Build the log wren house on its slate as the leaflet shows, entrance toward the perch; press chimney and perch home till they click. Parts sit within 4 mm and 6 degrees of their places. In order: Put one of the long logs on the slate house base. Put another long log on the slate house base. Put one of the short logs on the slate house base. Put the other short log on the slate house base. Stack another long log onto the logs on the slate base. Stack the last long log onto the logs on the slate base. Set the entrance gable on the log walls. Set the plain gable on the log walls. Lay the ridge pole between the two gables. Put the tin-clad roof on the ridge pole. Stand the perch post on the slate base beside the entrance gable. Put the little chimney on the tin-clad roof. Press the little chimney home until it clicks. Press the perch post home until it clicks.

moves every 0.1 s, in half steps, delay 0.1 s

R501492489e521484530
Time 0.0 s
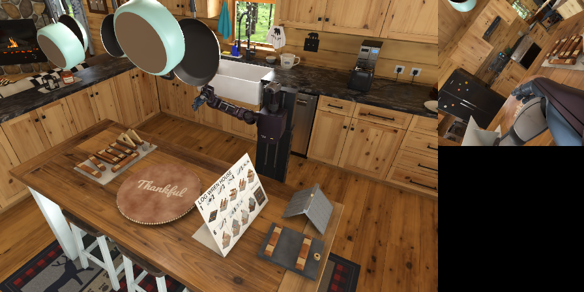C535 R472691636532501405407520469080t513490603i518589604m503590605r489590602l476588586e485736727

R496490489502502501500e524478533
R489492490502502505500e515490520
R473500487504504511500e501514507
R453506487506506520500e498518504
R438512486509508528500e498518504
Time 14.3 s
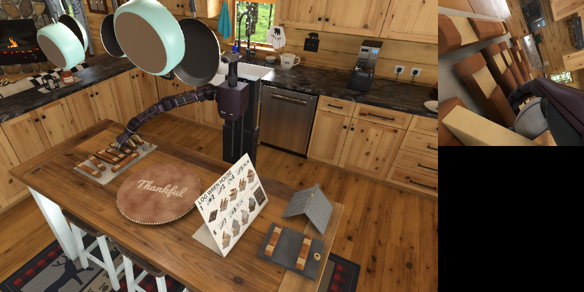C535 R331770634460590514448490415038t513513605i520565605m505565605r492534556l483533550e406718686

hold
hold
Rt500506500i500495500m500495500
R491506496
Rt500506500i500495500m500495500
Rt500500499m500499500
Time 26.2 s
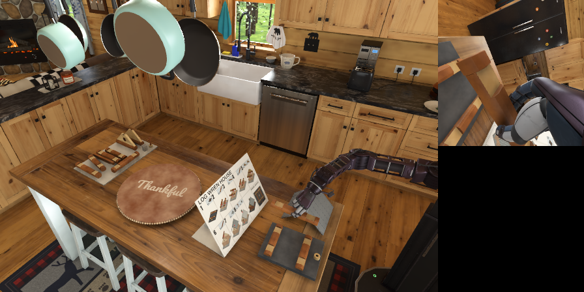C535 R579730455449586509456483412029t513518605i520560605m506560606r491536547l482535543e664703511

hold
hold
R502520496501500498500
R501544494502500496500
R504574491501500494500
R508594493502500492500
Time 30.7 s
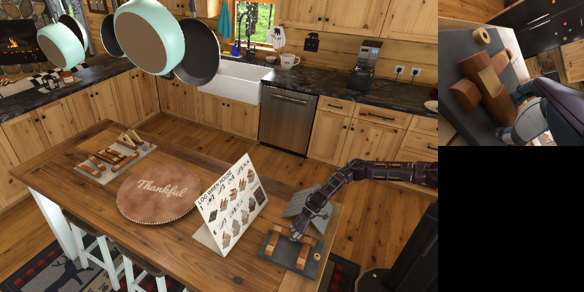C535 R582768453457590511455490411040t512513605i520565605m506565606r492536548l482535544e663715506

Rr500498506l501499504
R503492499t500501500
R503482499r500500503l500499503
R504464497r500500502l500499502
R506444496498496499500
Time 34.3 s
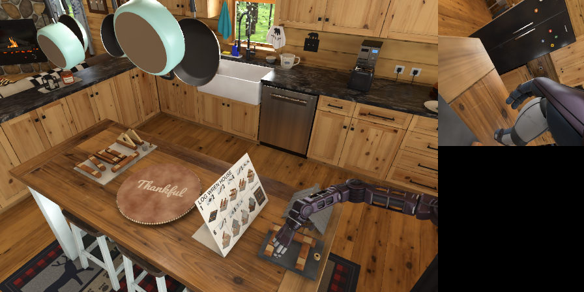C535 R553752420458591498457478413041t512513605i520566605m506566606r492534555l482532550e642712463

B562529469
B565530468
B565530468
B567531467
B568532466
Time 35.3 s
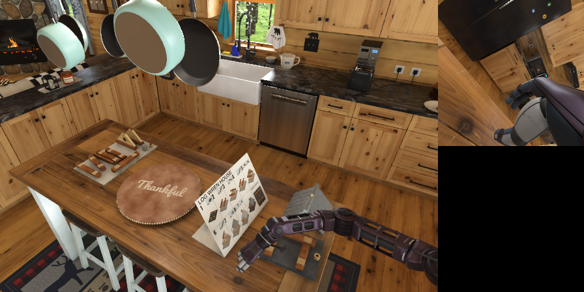C535 R514751405459591509436478426041t512513605i520566605m506566606r492534555l482532550e608714423

B568534466
R496502505500500500500 B567533467
B567533467
B566532467
B566531467
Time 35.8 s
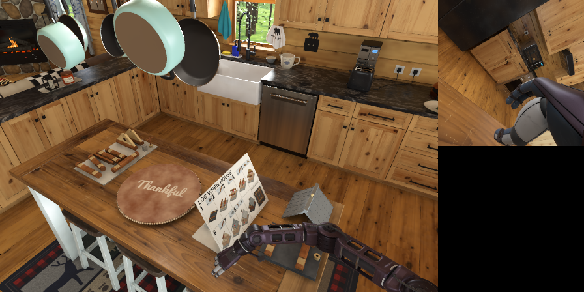C535 R493751400460591514427478435041t512513605i520566605m506566606r492534555l482532550e589714407

B565530468
R492504507 B563530469
B560529470
B558528471
B557527472
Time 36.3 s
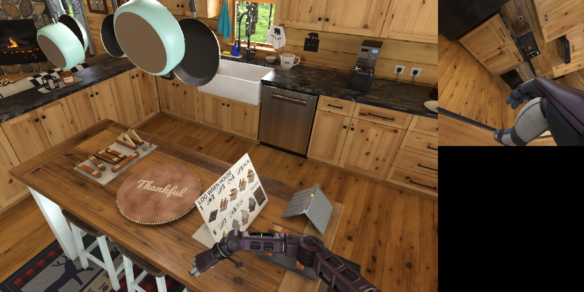C535 R474751399462591518421478443041t512513605i520566605m506566606r492534555l482532550e569714394

B556524471
B553524473
B550524476
B546523478
B543521479
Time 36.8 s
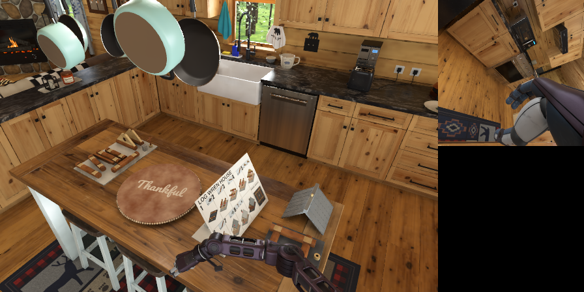C535 R456751400464591522415478451041t512513605i520566605m506566606r492534555l482532550e549714385

B540519480
B537518482
B534517484
B533515487
B530512488
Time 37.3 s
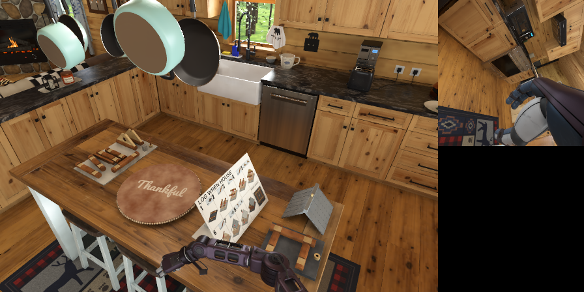C535 R442751398467591525412480457041t512513605i520566605m506566606r492534555l482532550e539714381

B525511488
B519510488
B515508490
B512507493
R496504505 B508506495
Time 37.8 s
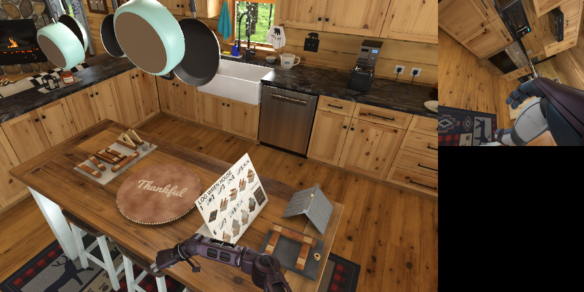C535 R439751403466591526411478461041t512513605i520566605m506566606r492534555l482532550e534713380

B505503497
hold
hold
R500506509
hold
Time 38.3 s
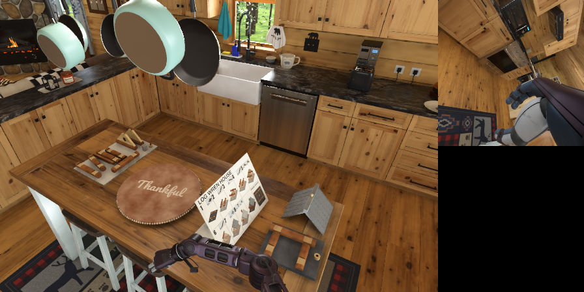C535 R438751404467591526411478461041t512513605i520566605m506566606r492534555l482532550e533713379

hold
hold
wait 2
B502500499
B506501497
B510501496
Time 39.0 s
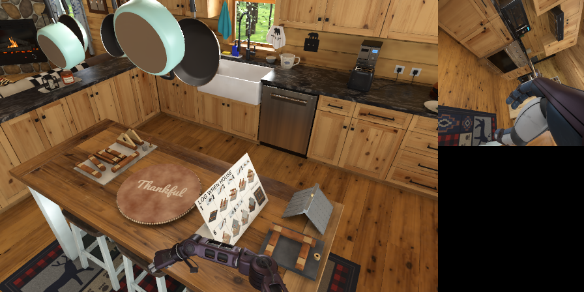C535 R438751404467591526410478461041t512513605i520566605m506566606r492534555l482532550e532714380

B514501494
B518502492
B521503490
B525503489
B529503488
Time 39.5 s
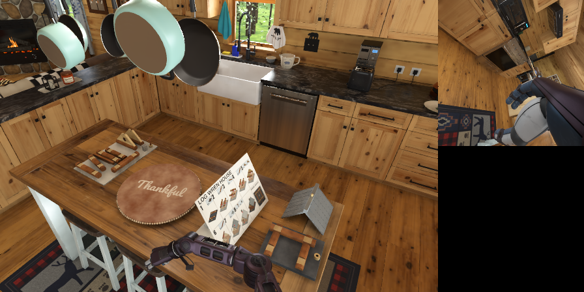C535 R433751408467591527409478464041t512513605i520566605m506566606r492534555l482532550e526713381

B532503486
B537502484
B539502484
R504500502 B541503482
B545505480
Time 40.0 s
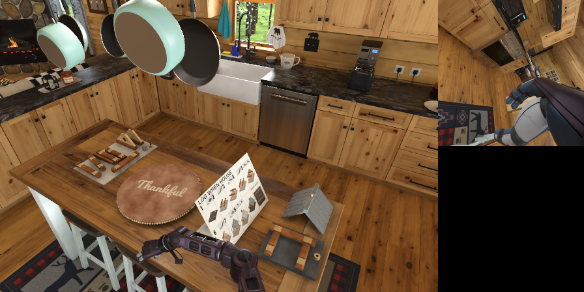C535 R423750416469591529408478469041t512513605i520566605m506566606r492534555l482532550e514713386

B548505479
B551505477
B552505476
B556506475
B558506474
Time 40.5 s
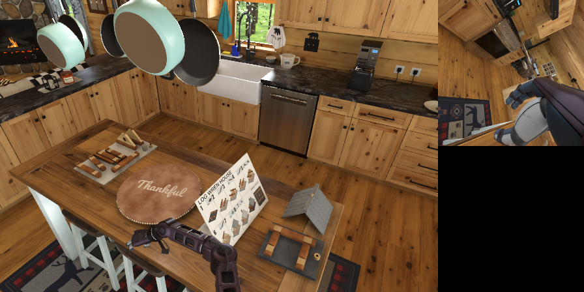C535 R409751431471591531405478477041t512513605i520566605m506566606r492534555l482532550e497713392

R499506511 B561506473
B562505472
B564505472
B566506471
B569506470
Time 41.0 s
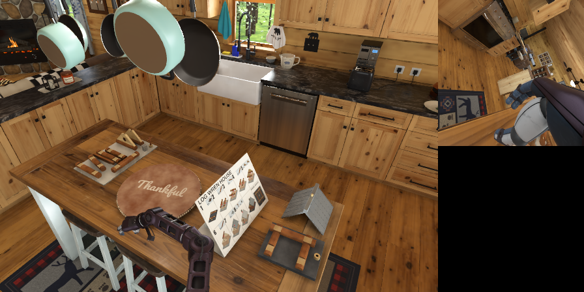C535 R394751451475591534403478487041t512513605i520566605m506566606r492534555l482532550e477713403

B569506469
B571506468
B571506468
B572506468
B572506468
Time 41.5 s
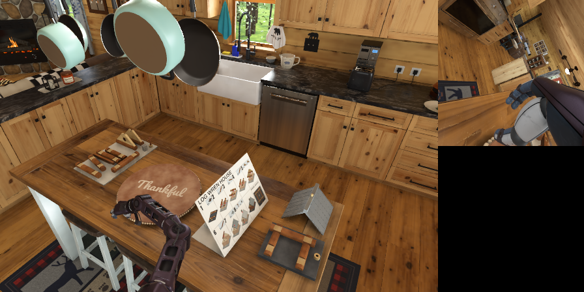C535 R380751474479591536402478498041t512513605i520566605m506566606r492534555l482532550e456713417

B574506468
B574506468
B573506468
B574507467
B574507467
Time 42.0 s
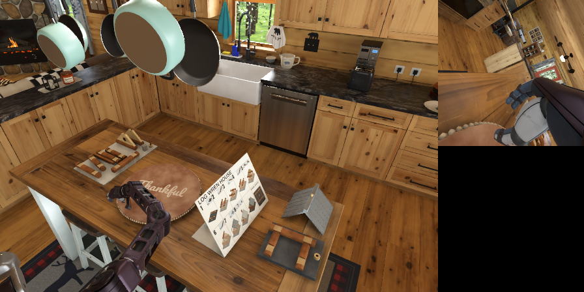C535 R368751500484591539403478510041t512513605i520566605m506566606r492534555l482532550e436713434

B571506468
B572506468
B569506469
B570506469
B567505471
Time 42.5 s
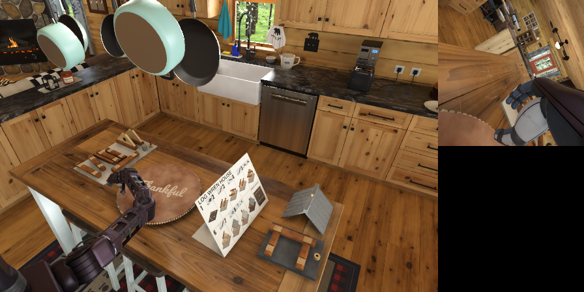C535 R359751527488591540405478522041t512513605i520566605m506566606r492534555l482532550e420713453

B567506471
B564506472
B562505472
B559505473
B558505474
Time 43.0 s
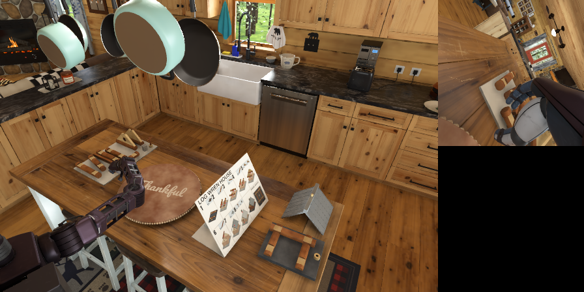C535 R354751552493591541408478532041t512513605i520566605m506566606r492534555l482532550e407713472

B555505476
B554505477
R504512515 B551505478
B547502477
B544502478
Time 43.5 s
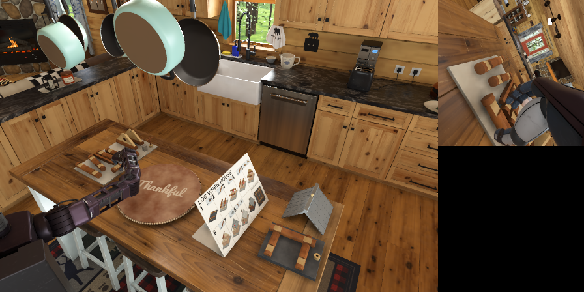C535 R353751572496591542411478540041t512513605i520566605m506566606r492534555l482532550e396714488

B541503482
R493504510 B537505485
B534505486
R505502503 B531504486
B527503488
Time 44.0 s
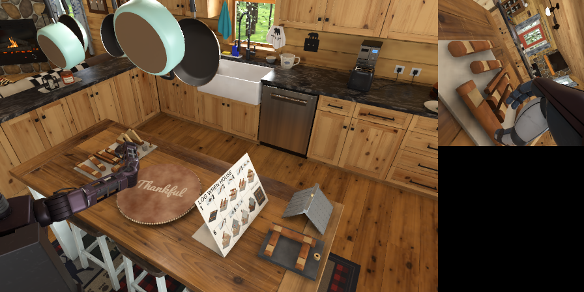C535 R352751587499591542414478546041t512513605i520566605m506566606r492534555l482532550e390714501

B523503490
B520502491
B516502493
B513502495
B509501496
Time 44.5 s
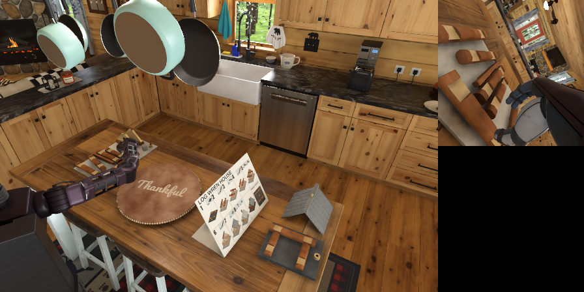C535 R352751595501591542415478548041t512513605i520566605m506566606r492534555l482532550e388714507

B505500498
hold
hold
hold
R503504508
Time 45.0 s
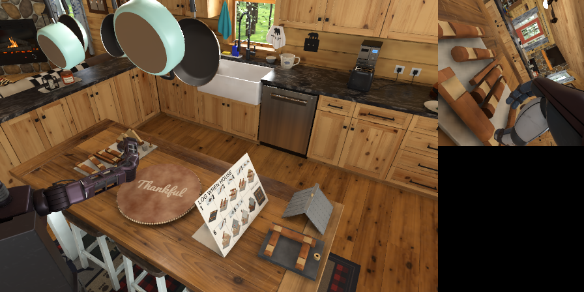C535 R352751597501591542416478549041t512513605i520566605m506566606r492534555l482532550e387714508

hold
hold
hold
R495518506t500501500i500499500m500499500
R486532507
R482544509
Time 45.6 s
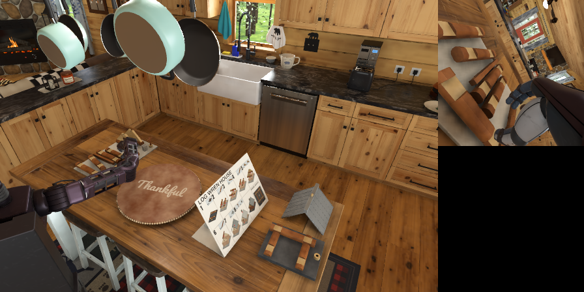C535 R351753597501591542416478549040t512513605i520566605m506566606r492534555l482532550e387715508

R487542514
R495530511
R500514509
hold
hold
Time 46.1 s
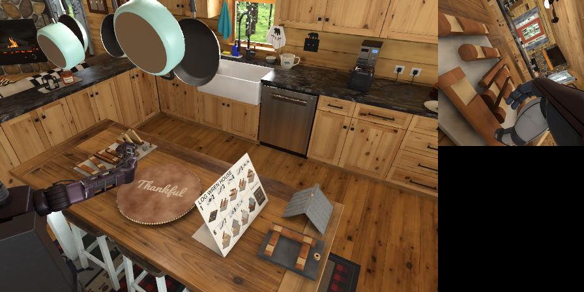C535 R348759597501591542416478549039t513513605i520565605m506566606r492534555l482532550e385717509

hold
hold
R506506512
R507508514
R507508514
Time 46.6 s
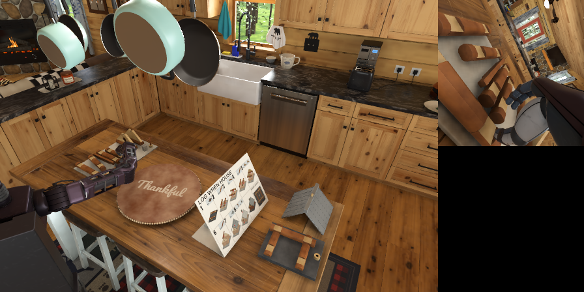C535 R348759597501591542416478549039t513513605i520565605m506566606r492534555l482532550e385718509

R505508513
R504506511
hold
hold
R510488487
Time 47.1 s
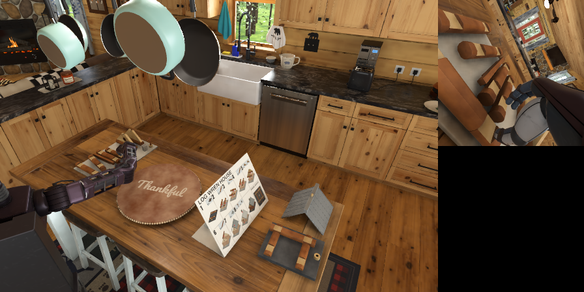C535 R348759598501591542416478549039t513513605i520565605m506566606r492534555l482532550e384718509

R516476470499500502500
R517480473
hold
hold
hold
